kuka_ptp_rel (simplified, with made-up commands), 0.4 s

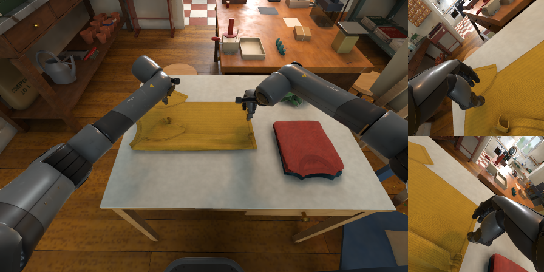R joints 50 52 -51 82 -133 57 -138, 676 -174 813, 0 0 -100, 100 0 0, 36, tips 17 20 124, 26 73 124, 6 73 124, -15 73 121. L joints 48 27 -39 68 27 -63 38, 761 158 818, -1 0 -100, -100 1 1, 36, tips 17 -21 124, 26 -73 125, 6 -73 124, -15 -73 121. Torso joints 606. Base. Head 0 52. Camera 147 0 1355, 60 0 -80, 0 -100 0

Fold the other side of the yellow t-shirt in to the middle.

R: PTP_REL {A1 -0.22, A2 0.80, A3 0.20, A4 1.47, A5 -0.15, A6 0.36, A7 0.67}
R: GRIP(35.6)
L: PTP_REL {A1 -0.68, A2 0.60, A3 0.28, A4 1.98, A5 -0.39, A6 -0.83, A7 0.46}
L: GRIP(35.4)
SET_base({forward 63.2, left 0.0, turn_left 0.00})
